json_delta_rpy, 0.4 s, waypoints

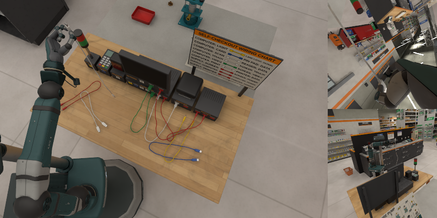R 174 576 1516, 68 65 34, -69 72 0, 5, tips 17 32 107, 19 59 109, 6 46 63. Base. Camera 473 39 2088, 2 35 -94, 100 -6 0

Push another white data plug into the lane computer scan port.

{"arm": {"position": {"x": -0.1, "y": -0.1, "z": -0.4}, "rotation": {"roll": 0.0, "pitch": 0.0, "yaw": 0.1}, "grip": 0.00, "thumb": {"thumb_x": -0.7, "thumb_y": 4.0, "thumb_z": -2.9}, "index": {"index_x": 1.8, "index_y": -10.0, "index_z": -6.1}, "middle": {"middle_x": 0.0, "middle_y": 0.0, "middle_z": 0.1}}}
